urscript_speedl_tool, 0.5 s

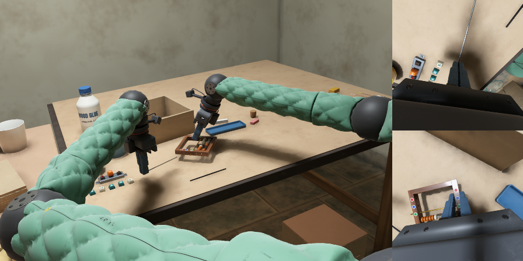R -43 552 1196, -41 90 13, 30 -1 95, 12. L -202 544 960, 1 100 0, 66 0 -75, 2. Camera 597, -3 41 91, 100 8 0

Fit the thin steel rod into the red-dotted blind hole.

speedl(in_tool([-0.038, -0.017, -0.062, -0.24, 0.01, 0.50]), a=5) # right
rq_move(255) # right
speedl(in_tool([0.040, -0.020, -0.038, 0.00, -0.01, -0.19]), a=5) # left
rq_move(254) # left
